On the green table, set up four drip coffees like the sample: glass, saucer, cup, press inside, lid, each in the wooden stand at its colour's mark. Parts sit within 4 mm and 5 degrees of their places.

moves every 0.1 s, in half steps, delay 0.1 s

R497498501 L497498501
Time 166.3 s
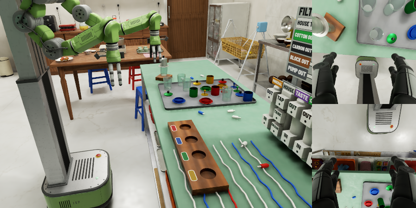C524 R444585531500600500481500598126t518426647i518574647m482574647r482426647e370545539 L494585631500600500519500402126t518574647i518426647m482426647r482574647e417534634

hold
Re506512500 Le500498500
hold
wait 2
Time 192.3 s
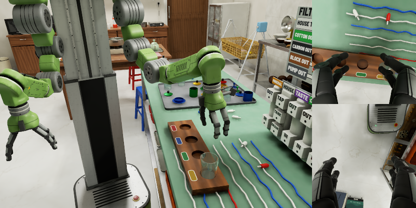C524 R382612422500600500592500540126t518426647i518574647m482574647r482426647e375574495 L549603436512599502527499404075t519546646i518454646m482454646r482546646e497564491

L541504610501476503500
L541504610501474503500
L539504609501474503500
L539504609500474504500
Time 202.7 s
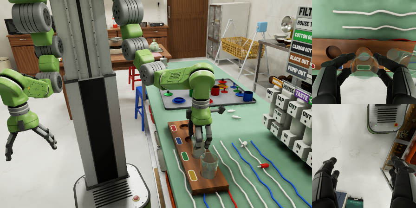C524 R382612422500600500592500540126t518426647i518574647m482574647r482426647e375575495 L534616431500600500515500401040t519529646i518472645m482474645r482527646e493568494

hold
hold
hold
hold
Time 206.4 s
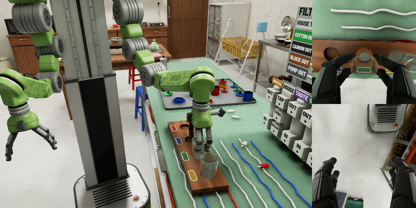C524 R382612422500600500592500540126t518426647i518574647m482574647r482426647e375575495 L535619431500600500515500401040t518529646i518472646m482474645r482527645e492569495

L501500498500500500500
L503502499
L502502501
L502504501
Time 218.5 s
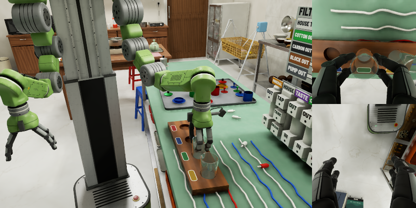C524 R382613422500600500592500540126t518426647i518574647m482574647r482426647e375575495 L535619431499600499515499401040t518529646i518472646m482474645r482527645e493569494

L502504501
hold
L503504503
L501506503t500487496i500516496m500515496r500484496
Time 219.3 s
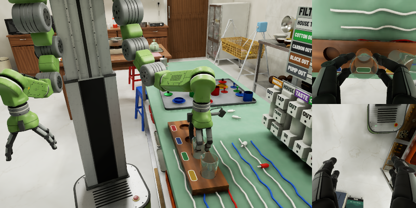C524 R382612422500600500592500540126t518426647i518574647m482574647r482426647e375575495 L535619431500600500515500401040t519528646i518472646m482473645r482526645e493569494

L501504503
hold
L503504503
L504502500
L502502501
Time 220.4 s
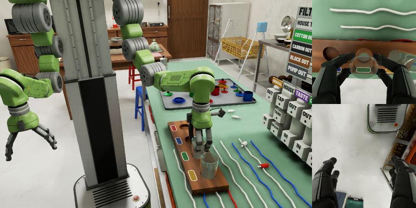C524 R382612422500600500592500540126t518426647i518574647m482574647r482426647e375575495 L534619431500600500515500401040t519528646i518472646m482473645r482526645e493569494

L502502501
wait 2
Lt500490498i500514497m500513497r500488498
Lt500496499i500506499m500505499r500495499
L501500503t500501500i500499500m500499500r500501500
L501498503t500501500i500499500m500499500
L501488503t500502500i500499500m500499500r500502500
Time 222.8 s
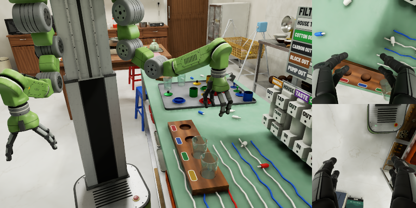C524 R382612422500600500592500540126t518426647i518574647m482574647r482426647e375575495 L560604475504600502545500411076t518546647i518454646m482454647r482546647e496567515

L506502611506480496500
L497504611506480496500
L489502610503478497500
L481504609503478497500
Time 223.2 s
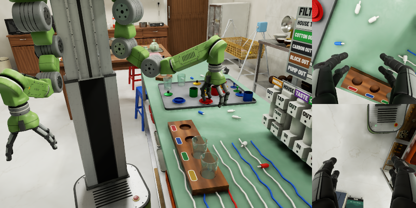C524 R382612422500600500592500540126t518426647i518574647m482574647r482426647e375575495 L563605501506600504559500419076t518546647i518454646m482454647r482546647e491568525

L472502608503478497500
L463504604505478498500
L455502603505478498500
L447504597504478500500
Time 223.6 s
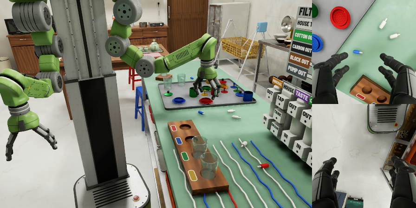C524 R382612422500600500592500540126t518426647i518574647m482574647r482426647e375575495 L558606524508599507571499430076t518546647i518454646m482454647r482546647e482570531

L440504592504478500500
L431504586505476498500
L423504581505476498500
L415504573504474500500
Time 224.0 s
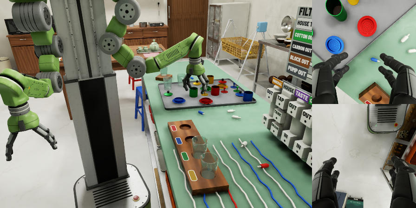C524 R382612422500600500592500540126t518426647i518574647m482574647r482426647e375575495 L546607543508599510582499442076t518546647i518454646m482454647r482546647e469571534

L412504565504474500500
L415506553506476500500
L422506541506480500500
L443504528504486502500e461506479
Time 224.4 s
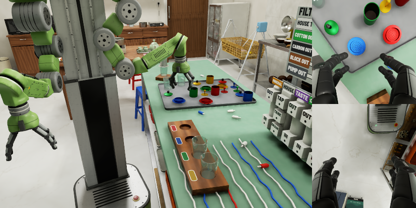C524 R382612422500600500592500540126t518426647i518574647m482574647r482426647e375575495 L529607557508599514591499458076t518546647i518454646m482454647r482546647e454572531

L463502515502490501500
L484502506
hold
hold
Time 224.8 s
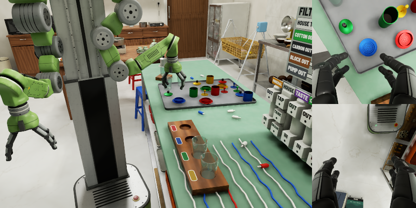C524 R382612422500600500592500540126t518426647i518574647m482574647r482426647e375575494 L520608561507598516594499465076t518546647i518454646m482454647r482546647e448573527

hold
hold
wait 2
L500502500
hold
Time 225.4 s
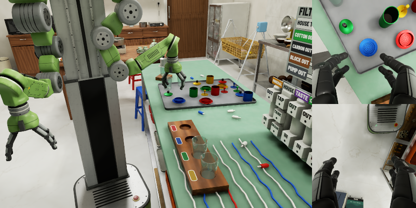C524 R382612422500600500592500540126t518426647i518574647m482574647r482426647e375575494 L520608561506598516594500465076t518546647i518454646m482454647r482546647e448572528

hold
hold
B497501500
B488504500
B475508500
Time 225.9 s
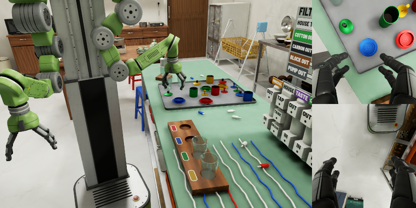C524 R382612422500600500592500540126t518426647i518574647m482574647r482426647e375575495 L520608561506598516594500465076t518546647i518454646m482454647r482546647e448573528

B462511501
B452514501
B444517501
B439519500
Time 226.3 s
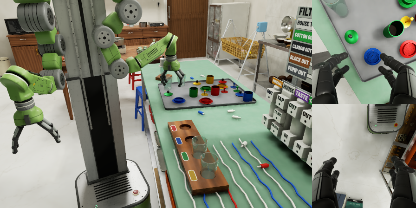C524 R381613437500600500592500540126t518426647i518574647m482574647r482426647e374575510 L518608576506598517594500465076t518546647i518454646m482454647r482546647e446573542

B437519501
B440518501
B445517501
B453514500
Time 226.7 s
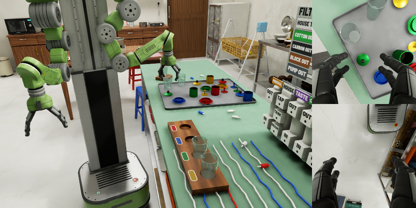C524 R378612464500600500592500540126t518426647i518574647m482574647r482426647e371575536 L515608603506599516594500465076t518546647i518454646m482454647r482546647e443573569

B463511500
B476507500
B489504500
hold
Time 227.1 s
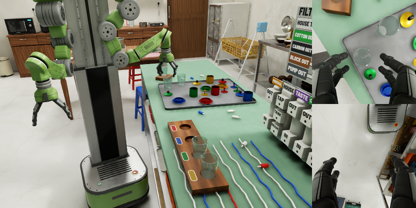C524 R376612481500600499592500540126t518426647i518574647m482574647r482426647e369575552 L513608621506599516594499465076t518546647i518454646m482454647r482546647e441573586

hold
hold
hold
hold
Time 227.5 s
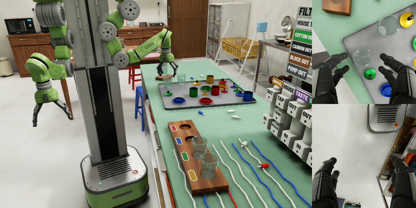C524 R376613480500600500592500540126t518426647i518574647m482574647r482426647e369575553 L513608620506598516594500465076t518546647i518454646m482454647r482546647e441573587

L496514509t500498500i500503500m500502500r500498500
L494528508t500492500i500508500m500508500r500492500
L496544505t500488500i500512500m500512500r500488500
L497550501t500488500i500512500m500512500r500488500
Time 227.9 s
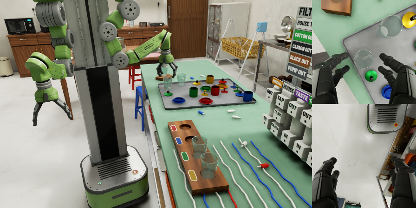C524 R376612481500600500592500540126t518426647i518574647m482574647r482426647e369575553 L513611621506599516594500465071t518543647i518456646m482456647r482544647e440574586

L497548501t500488500i500512500m500512500r500488500
L499536502t500498500i500503500m500503500r500497500
L499520502t500494498i500509498m500509498r500491498
Lt500491497i500514496m500515496r500486496
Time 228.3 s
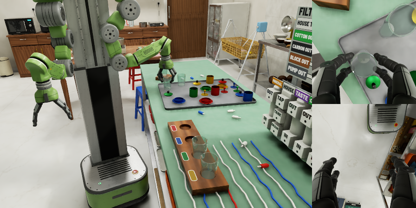C524 R376612481500600500592500540126t518426647i518574647m482574647r482426647e369575553 L512620621506598516594500465045t518530647i518469646m482469647r482531647e439577585

Lt500484496i500521494m500521494r500479494
Li500519495
hold
hold
Lr500482495
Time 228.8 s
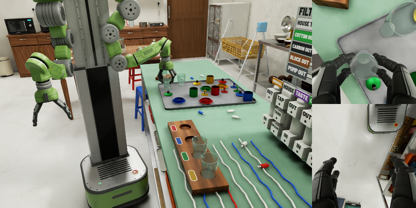C524 R376612481500600500592500540126t518426647i518574647m482574647r482426647e369575553 L512621621506598516594500465039t518527646i518472645m482472646r482527646e438577585

hold
hold
L500498500
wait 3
L500486500
L502470501
L510450498500504500500
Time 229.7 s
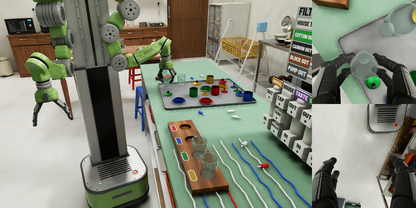C524 R376612481500600500592500540126t518426647i518574647m482574647r482426647e369575553 L512619621506598516594500465039t518527646i518472645m482472646r482527646e438577585

L520440493500510500500
L543444481500520500500
L564458471499530502500
L580466460497536501500
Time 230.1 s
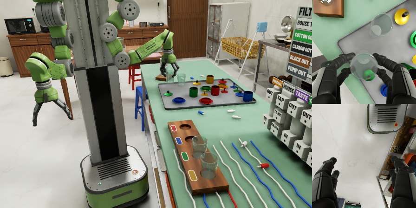C524 R376612481500600500592500540126t518426647i518574647m482574647r482426647e369575553 L519608618508598516590500456039t518527646i518472645m482472646r482527646e443574588

L584470450498538499500
L581472441498538499500
L578474433498538499500
L575478425499540497500
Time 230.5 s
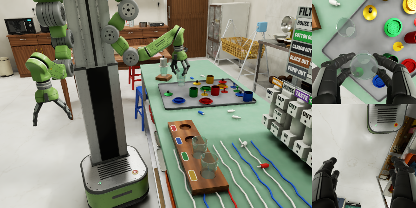C524 R376612481500600500592500540126t518426647i518574647m482574647r482426647e369575553 L536603607510599512574501433039t518527646i518472645m482472646r482527646e457571593

L569484418499540497500
L563490411498538499500
L558494407498536499500
L552498402499536497500
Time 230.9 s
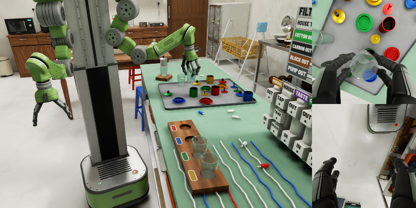C524 R376612481500600500592500540126t518426647i518574647m482574647r482426647e369575553 L550600589513599509553501415039t518527646i518472645m482472646r482527646e470569592

L546500400499536497500
L537502396498536499500
L531502394496534498500
L523504393496534498500
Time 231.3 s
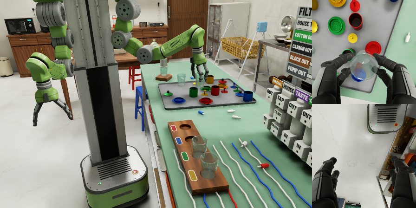C524 R376612481500600500592500540126t518426647i518574647m482574647r482426647e369575553 L559601568515599506530501405039t518527646i518472645m482472646r482527646e481567587

L519506393498534499500
L511506392498532499500
L505504389496530498500
L499504389496530498500
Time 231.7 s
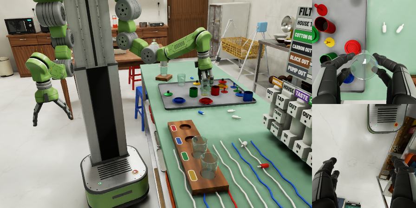C524 R376612481500600500592500540126t518426647i518574647m482574647r482426647e369575553 L563602545515599502507501400039t518527646i518472645m482472646r482527646e488566578

L492504390498530499500
L487504391498530499500
L483504391496530498500
L476506392496530498500
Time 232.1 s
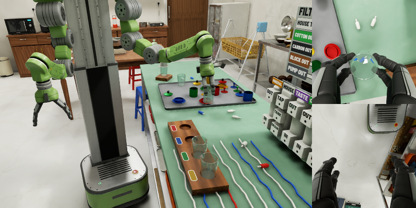C524 R376612481500600500592500540126t518426647i518574647m482574647r482426647e369575553 L561603521515599499485501401039t518527646i518472645m482472646r482527646e493564568

L470506394498528499500
L466504395498528499500
L461504395498528499500
L455504399498526499500
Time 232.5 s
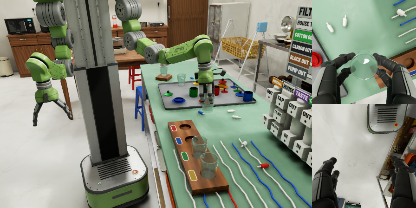C524 R376612481500600500592500540126t518426647i518574647m482574647r482426647e369575553 L555605499514599495465501406039t518527646i518472645m482472646r482527646e494561557

L451504399496526498500
L448504402496526498500
L442504404497526501500
L439504407497526501500
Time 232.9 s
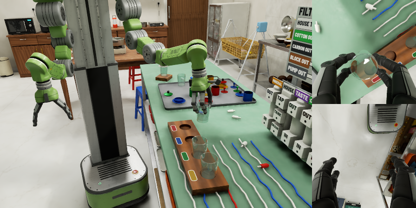C524 R376612481500600500592500540126t518426647i518574647m482574647r482426647e369575553 L547606480514599493450501413039t518527646i518472645m482472646r482527646e493557546

L439506414498524499500
L445514429498520499500
L455522447497516501500
L472526469497510501500
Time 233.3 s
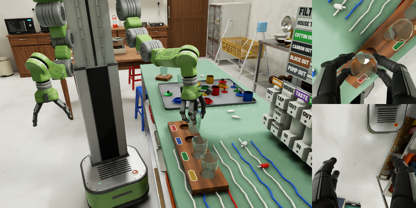C524 R376612481500600500592500540126t518426647i518574647m482574647r482426647e369575554 L534608462512599491436501423039t518527646i518472645m482472646r482527646e490552536

L485524485
L495516496
L499506502
hold
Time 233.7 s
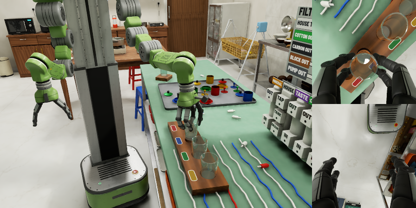C524 R376612481500600500592500540126t518426647i518574647m482574647r482426647e369575554 L530613457511599490433500426039t518527646i518472645m482472646r482527646e489551533

L498498504498500499500
hold
L499498502
hold
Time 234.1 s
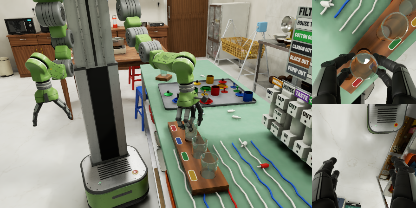C524 R376612481500600500592500540126t518426647i518574647m482574647r482426647e369575554 L530613457511599489433500426039t518527646i518472645m482472646r482527646e489552533

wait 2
L499498502
L502502501
L503506497
L503508499
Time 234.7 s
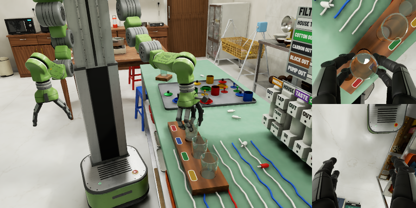C524 R376612481500600500592500540126t518426647i518574647m482574647r482426647e369575554 L531613457511599489433500426039t518527646i518472645m482472646r482527646e489552533

L500510500
L499510502
L498508504
L498508504
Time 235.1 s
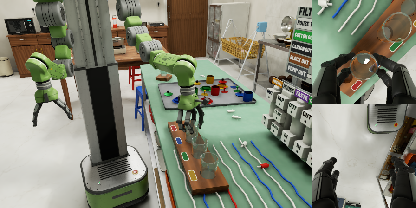C524 R376612481500600500592500540126t518426647i518574647m482574647r482426647e369575554 L531616456511599490433500426039t518527646i518472645m482472646r482527646e489551532

L499508502
L499510502
hold
L498502504
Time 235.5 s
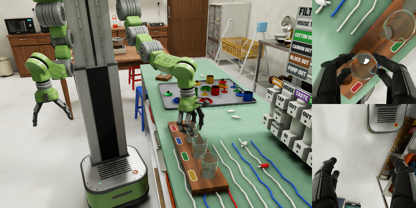C524 R376612481500600500592500540126t518426647i518574647m482574647r482426647e369575554 L531618456511599489433500426039t518527646i518472645m482472646r482527646e490552532

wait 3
L499496502t500488497i501517496m501517496r501484496
Lt500495499i500508499m500508499r500493499
Lt500501500i500499500m500499500r500501500
L499494502
L498484504t500501500i500499500m500498500r500501500
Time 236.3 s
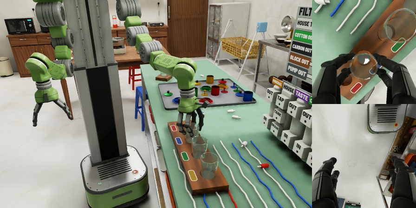C524 R376612481500600500592500540126t518426647i518574647m482574647r482426647e369575553 L531619456511599489433500426041t519528646i518471646m482471646r482529646e489552532

L498468504t500502500i500498500m500498500r500502500
L500444504t500504500i500497500m500497500r500504500
L504426510t500511500i500489500m500490500r500511500
L513434527502496501500t500517500i500484500m500485500r500517500
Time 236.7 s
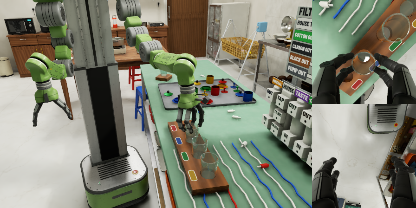C524 R376612481500600500592500540126t518426647i518574647m482574647r482426647e369575554 L531613457511599489433500426046t519531646i518468646m482468646r482531646e489551533

L521456548502492501500t500513500i500487500m500488500r500513500
L535478573503486503500t500506500i500493500m500493500r500507500
L543492594503482503500
L544500607503480503500
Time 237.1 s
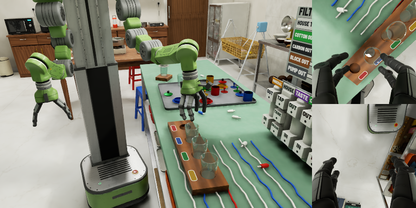C524 R376613481500600500592500540126t518426647i518574647m482574647r482426647e369575553 L535602465511599490437499423076t519546647i518454646m482455646r482546646e491552538

L541502610503480503500
L540502612504480502500
L535502612504480502500
L531504613503478503500
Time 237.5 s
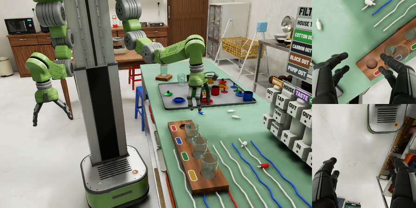C524 R376612481500600500592500540126t518426647i518574647m482574647r482426647e369575553 L543602484511599492447499415076t519546647i518454646m482454646r482546646e491558552

L528504614503476503500
L526504615505476504500
L523502616505476504500
L519502616503476503500
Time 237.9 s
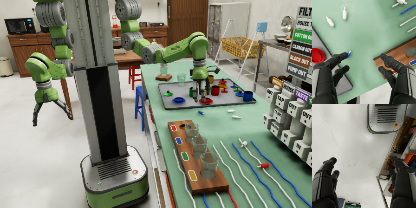C524 R376612481500600500592500540126t518426647i518574647m482574647r482426647e369575553 L550603507511599494461499408076t519546647i518454646m482454646r482546646e490562564

L514504616503476503500
L512504618503474503500
L508504616503472503500
L505504619503472503500
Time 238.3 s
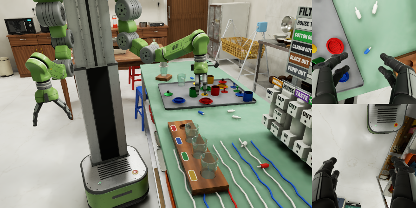C524 R376612481500600500592500540126t518426647i518574647m482574647r482426647e369575553 L554603534509600497479499402076t519546647i518454646m482454646r482546646e487565575

L501502617503472503500
L498502618503470503500
L495502617503468503500
L490504617503468503500
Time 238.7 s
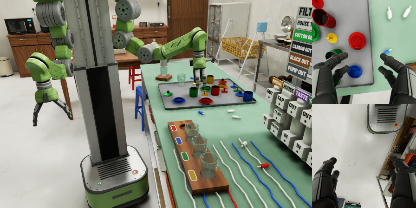C524 R376612481500600500592500540126t518426647i518574647m482574647r482426647e369575553 L555603555508600498497499400076t519546647i518454646m482454646r482546646e482566584

L488504616501468503500
L484504617501466503500
L481504618500466504500
L477502616500464504500
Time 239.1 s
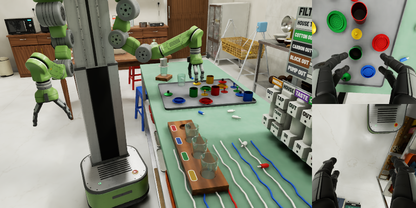C524 R376612481500600500592500540126t518426647i518574647m482574647r482426647e369575553 L553604582506600500523499403076t519546647i518454646m482454646r482546646e477566591

L474502615500464504500
L470504613502464505500
L469504615503462503500
L466504614501462503500
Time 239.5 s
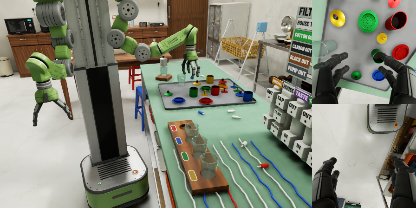C524 R376612481500600500592500540126t518426647i518574647m482574647r482426647e369575553 L548604605503600500547499412076t519546647i518454646m482454646r482546646e474566595

L463504610498464504500
L461508599498466504500
L464512587501470503500
L474514563501478503500
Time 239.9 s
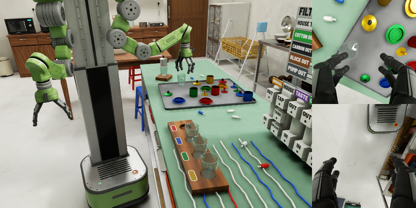C524 R376612481500600500592500540126t518426647i518574647m482574647r482426647e369575553 L542605627501600499568498427076t519546647i518454646m482454646r482546646e473565599

L484510539501486503500
L492506518
L495502507
hold
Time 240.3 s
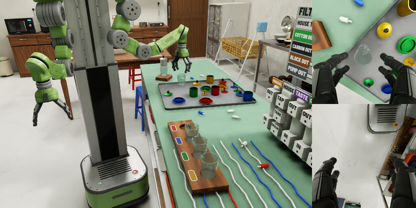C524 R376612481500600500592500540126t518426647i518574647m482574647r482426647e369575553 L538608637500600499576499435076t519546647i518454646m482454646r482546646e473566601

hold
hold
hold
hold
L498512499t500494500i500506500m500506500r500494500
